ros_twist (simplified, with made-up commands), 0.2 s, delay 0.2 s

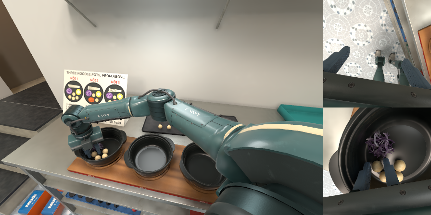R 551 -35 44, 2 -1 -100, -15 -99 0, 27. L 508 259 242, 0 0 -100, 0 -100 0, 110. Base. Head -38 35. Camera 99 -54 524, 65 -51 -57, -62 -79 0

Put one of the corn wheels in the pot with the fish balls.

right_twist: {linear: {x: -0.029, y: -0.150, z: 0.142}, angular: {x: 0.00, y: 0.00, z: 0.00}}
right_gripper: {position: 0.027}
left_twist: {linear: {x: 0.000, y: 0.000, z: 0.000}, angular: {x: 0.00, y: 0.00, z: 0.00}}
left_gripper: {position: 0.110}
cmd_vel: {linear: {x: 0.000, y: 0.000}, angular: {z: 0.00}}
head: {pan: 0.00, tilt: 0.00}
